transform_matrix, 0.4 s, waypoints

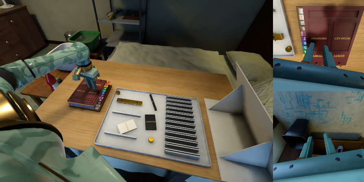R 23 -442 456, 10 -41 -91, 79 59 -18, 30. L 372 564 875, 1 1 -100, -25 97 1, 24. Base. Head 39 46. Camera 134 51 1360, 54 44 -72, 63 -78 0
right matrix: -0.610 0.786 0.101 0.023 0.693 0.591 -0.413 -0.442 -0.384 -0.182 -0.905 0.456; gripper: 0.030
left matrix: -0.967 -0.253 0.011 0.372 -0.253 0.967 0.012 0.564 -0.013 0.009 -1.000 0.875; gripper: 0.024
base: 0.000 0.000 0.000
head: 0.681 0.802

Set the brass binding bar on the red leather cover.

right matrix: -0.610 0.786 0.100 0.023 0.693 0.591 -0.413 -0.442 -0.384 -0.182 -0.905 0.456
left matrix: -0.888 0.459 0.006 0.425 0.459 0.888 0.004 0.459 -0.003 0.006 -1.000 0.859; gripper: 0.040
head: 0.679 0.803
